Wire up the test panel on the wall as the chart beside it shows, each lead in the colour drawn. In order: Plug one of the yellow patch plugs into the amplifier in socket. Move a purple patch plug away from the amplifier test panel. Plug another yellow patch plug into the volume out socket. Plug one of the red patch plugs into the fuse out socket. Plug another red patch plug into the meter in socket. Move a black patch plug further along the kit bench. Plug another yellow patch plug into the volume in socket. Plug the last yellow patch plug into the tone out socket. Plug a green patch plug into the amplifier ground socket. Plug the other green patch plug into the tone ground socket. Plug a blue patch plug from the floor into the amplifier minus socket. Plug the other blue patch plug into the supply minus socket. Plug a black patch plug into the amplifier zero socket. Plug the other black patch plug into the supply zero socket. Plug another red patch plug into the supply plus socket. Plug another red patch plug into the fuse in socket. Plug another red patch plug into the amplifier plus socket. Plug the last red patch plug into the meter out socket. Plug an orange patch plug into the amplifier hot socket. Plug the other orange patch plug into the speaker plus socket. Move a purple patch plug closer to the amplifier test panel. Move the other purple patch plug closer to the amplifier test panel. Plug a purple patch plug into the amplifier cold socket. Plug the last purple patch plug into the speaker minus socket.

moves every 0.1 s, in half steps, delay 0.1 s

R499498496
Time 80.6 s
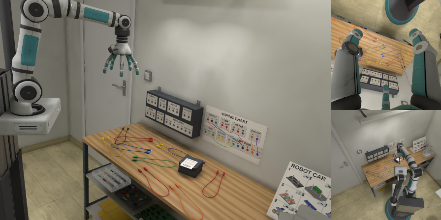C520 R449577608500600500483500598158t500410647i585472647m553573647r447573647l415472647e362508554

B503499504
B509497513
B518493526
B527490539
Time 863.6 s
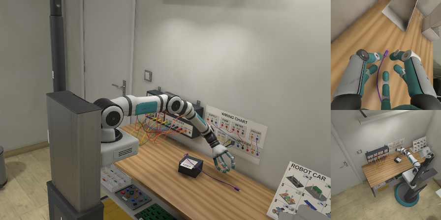C520 R615707593553564444417523449042t500472646i527491646m517523646r482525646l471491647e516607576

hold
hold
hold
R507508485
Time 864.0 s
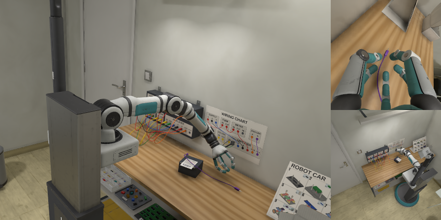C520 R615707593553564444417523449042t500472646i527491646m517523646r482525646l471491647e516607576

R515516471503500501500
R523526459503502503500
R529532453503502503500
R531536447505500502500
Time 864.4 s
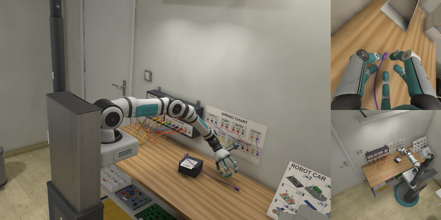C520 R620713585551566445416523450042t500472646i527491646m517523646r482525646l471491647e520612571

R530534450506500504500
R524532457
R518528468503500501500
R510524481
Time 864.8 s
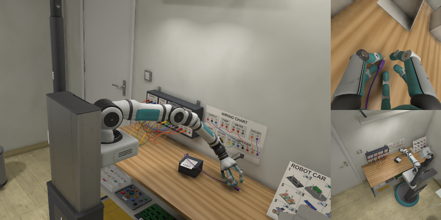C520 R626721576549569447416522451042t500472646i527491646m517523646r482525646l471491647e522620566

R503522490
R500516496
R501510497
Rr497501501l497500501
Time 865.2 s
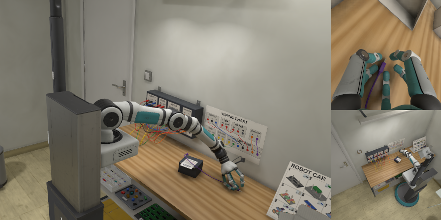C520 R627724575549569447416522451041t500472646i527491646m517523646r484524646l474491646e522625565

Rr495501502l494499502
Rr492502503l491499503
Rr489502504l488499504
Rt500492500i508497500m505506500r502489501l506504502
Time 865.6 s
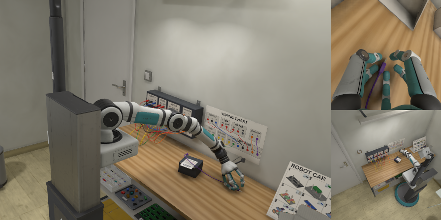C520 R627724575549569447416522451041t500472646i527491646m517523646r484524646l473491646e522625565

Rl510505501
Rr503489500
Rr505490500l510505500
Rr505490499l510506499
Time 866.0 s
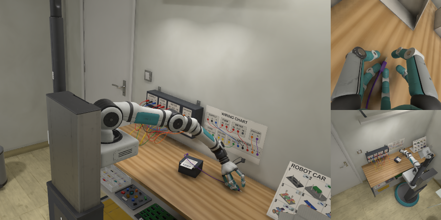C520 R627725575549569447416522451045t500464646i534489646m521529647r489515648l481492648e522626565

Rr505490499l509508499
Rr504490498l508510498
hold
hold
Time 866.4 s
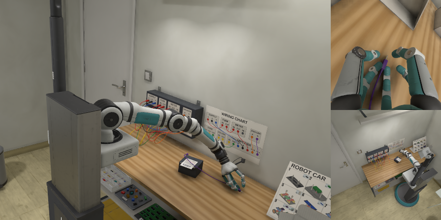C520 R627725575549569447416522451043t500464646i535488646m522529647r494515650l486493650e522626565

R497498499
hold
hold
hold
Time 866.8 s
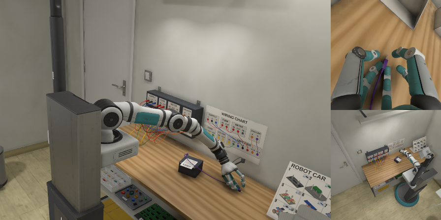C520 R627725575549569447416522451043t500464646i535488646m522529647r495515650l487493650e522626565

Rr504487492l512507492
Rr505486492l513507492
Rr503487493l511508492
Rr498490496l505510496
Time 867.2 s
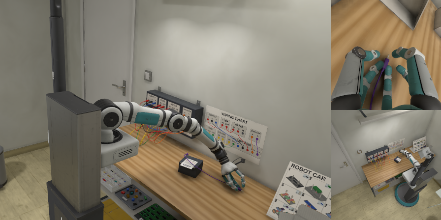C520 R627725575549569447416522451041t500464646i535488646m522529647r500512647l492491647e522626565

Rr496491497l503510497
hold
Rr497490497l503510497
hold
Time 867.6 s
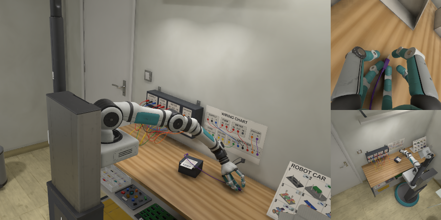C520 R627725575549569447416522451041t500464646i535488646m522529647r498513647l491491647e522626565

hold
R496480500
R494460502
R491438505
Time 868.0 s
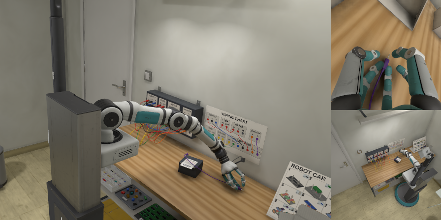C520 R626721575549569447416523451041t500464646i535488646m522529647r498513647l491491648e523620565

R489428506
R489422506
R491426504
R493442505
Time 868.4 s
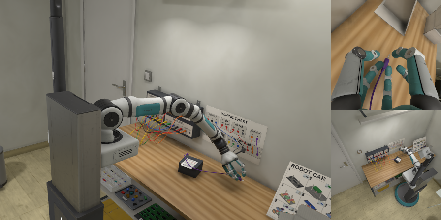C520 R625705577550569447416523451041t500464646i535488646m522529647r498513647l491491648e523602567

R494462502
R496480500
hold
hold
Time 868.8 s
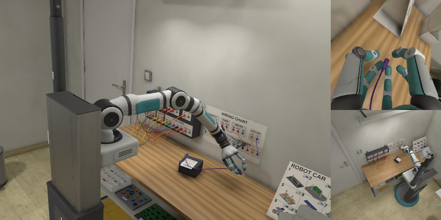C520 R624700577549569447416522451041t500464646i535488646m522529647r498513647l491491648e522597567

hold
Rr500489495l507508495
Rr505482489l514511489
hold
Rr502483491l511512491
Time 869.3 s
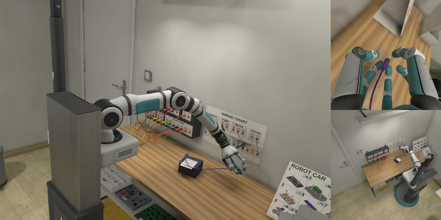C520 R624700577549569447416522451040t500464646i535488646m522529647r503511644l495490645e522597567

Rr497486494l506513494
Rr496486495l505513495
hold
hold
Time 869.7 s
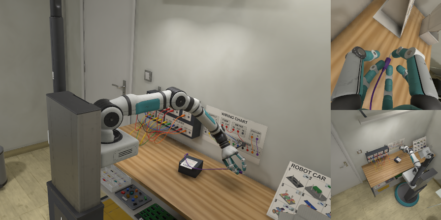C520 R624700577549569447416522451040t500464646i535488646m522529647r503511644l496490644e522597567

hold
R492478507500496500500
R482454515499492498500
R473428525497488497500
R466412530496486495500
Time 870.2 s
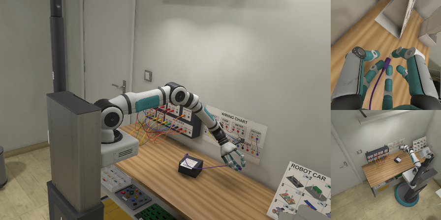C520 R621691581553568449419523446040t500464646i535488646m522529647r503511644l496490644e519587568

R460398535498484494500
R454392537498480494500
R454390537499480492500
R456390536500482489500
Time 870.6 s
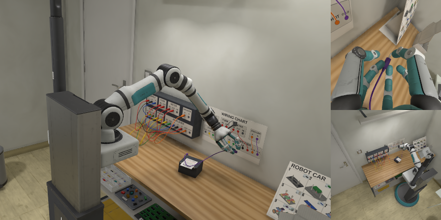C520 R612668590564564457430526434040t500464646i535488646m522529647r503511644l496490644e508564567

R455390534502482489500
R453392535502480489500
R449394534504480488500
R443396530505480490500
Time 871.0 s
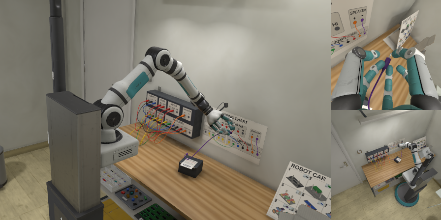C520 R601644598576558469443534425040t500464646i535488646m522529647r503511644l496490644e494545563

R433400525505478490500
R425406522505478490500
R415416517503478490500
R405424510503476492500
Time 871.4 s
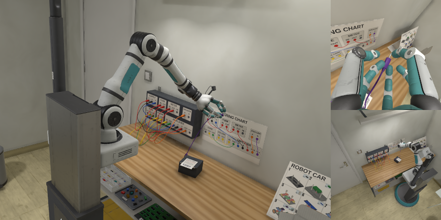C520 R584623604584552485460540417040t500464646i535488646m522529647r503511644l496490644e476530552

R399432504503474492500
R395438499503474492500
R392446496503474492500
R389450495505474492500
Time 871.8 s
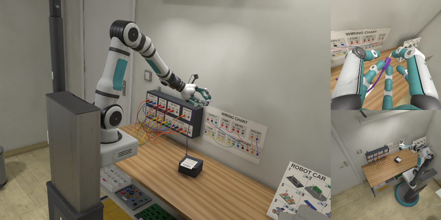C520 R561609605588547504481545413040t500464646i535488646m522529647r503511644l496490644e457521535

R390452497504478488500
R391454501501484485500
R395454510499490479500
R396454518499496475500
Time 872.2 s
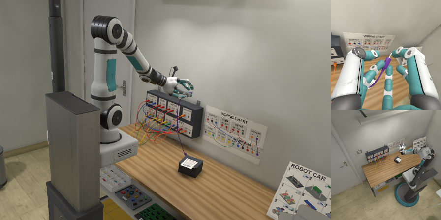C520 R536598606592535517499547412040t500464646i535488646m522529647r503511644l496490644e446519518

R398452530501496474500
R402450539502492476500
R405452549504484477500
R409452558509476478500
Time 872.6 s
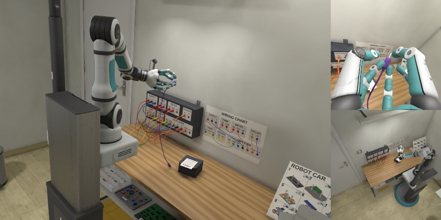C520 R513587615595517525515547413040t500464646i535488646m522529647r503511644l496490644e447520515

R414454567510470481500
R419454573509464484500
R422454577509460484500
R421456579510458486500
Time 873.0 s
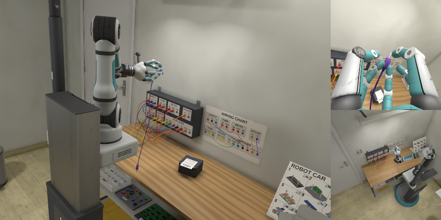C520 R494576631587502550543550424040t500464646i535488646m522529647r503511644l496490644e448520515

R422458581510456492500
R423460580507456497500
R434474574501460504500
R449494564495462508500
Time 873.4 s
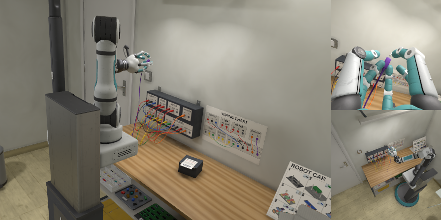C520 R477569649567497574565552444040t500464646i535488646m522529647r503511644l496490644e448520515

R480524544489470511500
R511552517483480511500
R540574491481492512500
R560586471480502516500
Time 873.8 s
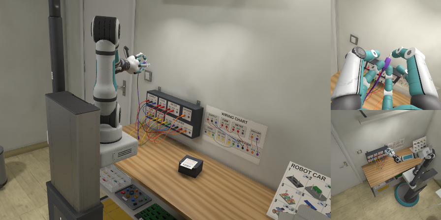C520 R477580654555511583569551448040t500464646i535488646m522529647r503511644l496490644e447520515

R568588464479504523500
R567582462478504527500
R563574463476498526500
R558568467473490525500
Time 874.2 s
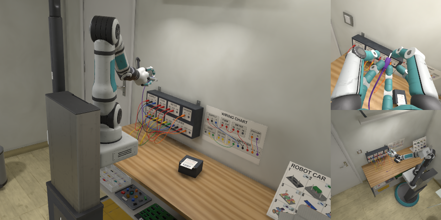C520 R491599646551535579558553439040t500464646i535488646m522529647r503511644l496490644e446520514

R556566466470490522500
R556568462468492518500
R561576458471496513500
R568584455475504507500
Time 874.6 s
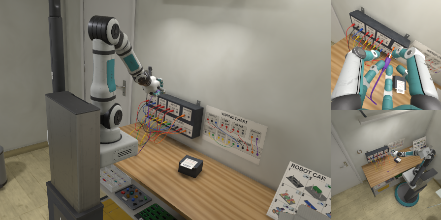C520 R503616638540558571556546431040t500464646i535488646m522529647r503511644l496490644e446519518

R571588456478512504500
R571592456481514501500
R574594457483514496500
R572592460485514493500
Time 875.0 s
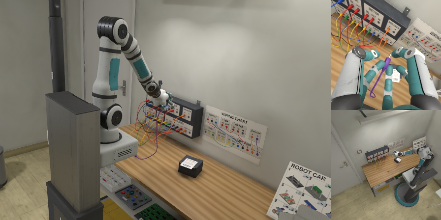C520 R519636629546568557549535420040t500464646i535488646m522529647r503511644l496490644e454520532

R572590471485512493500
R574588487486510492500
R574582510488506496500
R571576531491502499500
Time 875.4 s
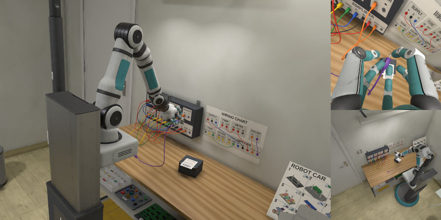C520 R536656627552572546544524413040t500464646i535488646m522529647r503511644l496490644e469528551

R568570551494500500500
R560562567498496501500
R546554570500496500500
R531550565501496497500
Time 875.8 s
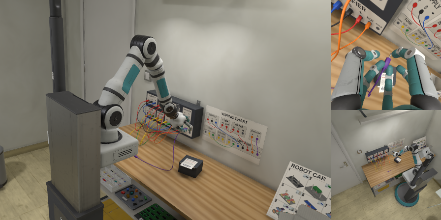C520 R549672641551574545545521413040t500464646i535488646m522529647r503511644l496490644e482541567

R516550558
R506550551
R501546549
R499542548
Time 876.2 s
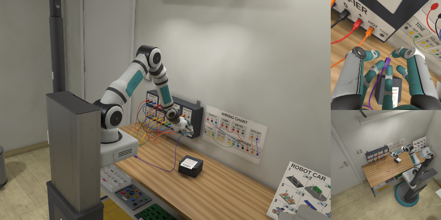C520 R552683653551573545546521414040t500464646i535488646m522529647r503511644l496490644e487553577

R495534544
R496526540
R497516531
R498508522
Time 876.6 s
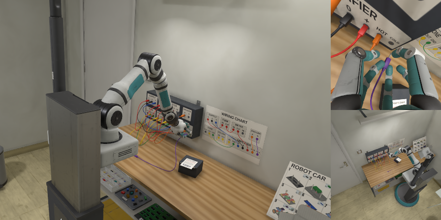C520 R551690662551573545546521414040t500464646i535488646m522529647r503511644l496490644e487561584

hold
R500496500
hold
hold
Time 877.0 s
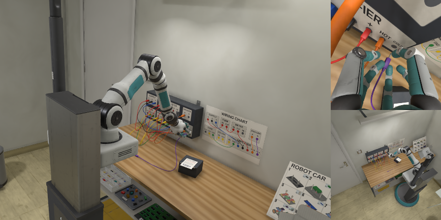C520 R551690664551573546547521414039t500465646i535488646m522529647r503511644l496490644e487562585

R499498498
hold
Rt500486501i490504500
Rt500481501i488504500
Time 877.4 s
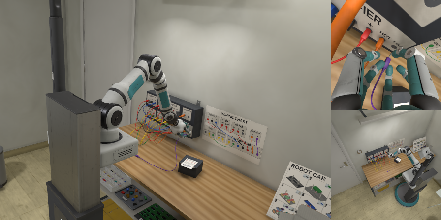C520 R551690664551573546547521414040t500464646i533489647m522529647r503511644l496490644e487562585

hold
hold
hold
hold
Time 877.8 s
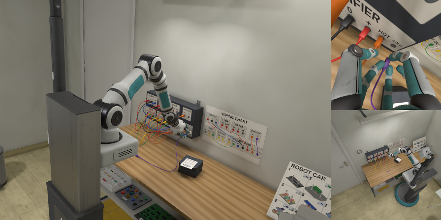C520 R551691663551573545546521414044t500459645i523492647m522529647r503511644l496490644e487562585

hold
hold
hold
hold
R503494507499500503500
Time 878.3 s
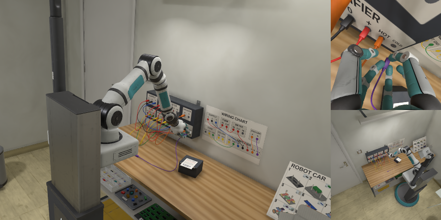C520 R551691663551573545546521414043t500459645i523492646m522529647r503511644l496490644e487562585

R508492514
R510490515499500503500
R510490515499500503500
R509494514
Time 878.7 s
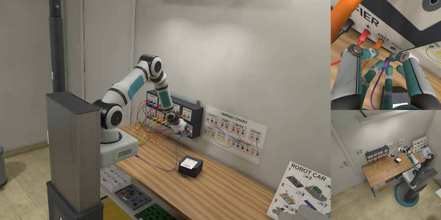C520 R552690665549575544546520414043t500459644i523492646m522529647r503511644l496490644e488562585

R511498511t500480503
R514498510t500469503
R516500509t500459501
R518500513t500452499
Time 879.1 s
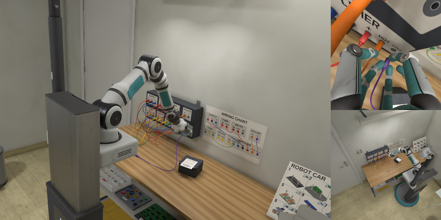C520 R552690665548576545547521414044t500457643i523492646m522529647r503511644l496490644e488563585

R517500517t500451497
R517502517t500466497
R505502502
R501494497500502500500
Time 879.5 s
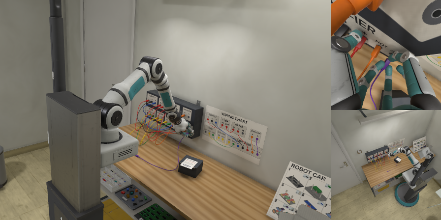C520 R555691668549575544546521414075t500411642i523492646m522529647r500512645l494490645e489565586

Rt500542504
Rt500546503
Rt500531502
Rt500511499
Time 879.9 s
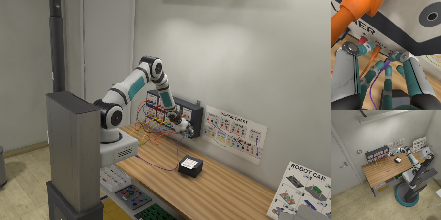C520 R555690668549575544546521414049t500451646i523492646m522529647r501512645l494490645e489564586

Rt500499500
Rt500496500
hold
hold
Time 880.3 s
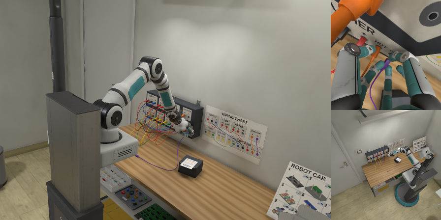C520 R555690668549575544546521414051t500447646i523492646m522529647r501512645l494490645e489564586

hold
hold
hold
hold
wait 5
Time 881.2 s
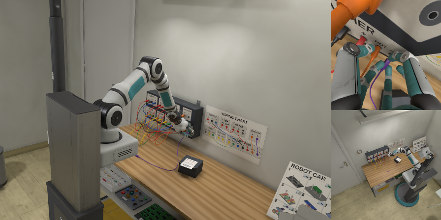C520 R555690668549575544546521414052t500447646i523492646m522529647r501512645l494490645e489564586

hold
hold
hold
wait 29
R495496491
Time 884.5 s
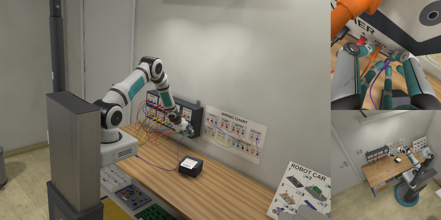C520 R555690668549575544546521414052t500447646i523492646m522529647r501512645l494490645e489564586

R490494485
R483494477
R478490470
R476482458501504502500
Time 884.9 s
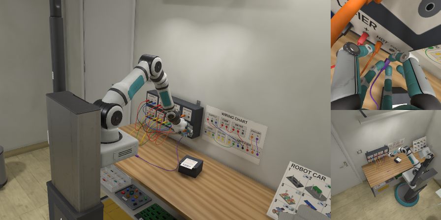C520 R551689664549575544546521414052t500447646i523492646m522529647r501512645l494490645e487561584

R478472446503510501500
R481460432504516500500
R485448420506520500500
R488438412509522501500
